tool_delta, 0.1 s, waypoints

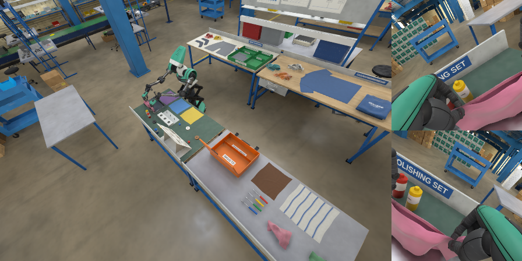R -933 1551 1889, -3 96 -29, -68 -23 -69, 0, tips 16 37 124, 17 51 124, 7 45 62, -10 43 56, -22 42 51. L -820 1551 1756, -29 96 -1, 77 24 59, 0, tips 17 -41 123, 17 -55 124, 7 -45 63, -10 -43 56, -22 -42 51. Base. Camera 1656, -9 78 62, 99 12 0

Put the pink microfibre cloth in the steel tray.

R497483514505499500500t505540477i508465477m500500500r500500500l500500500 L499516514496500499500t504466480i507534479m500501501r500500500l500500500 B500500500
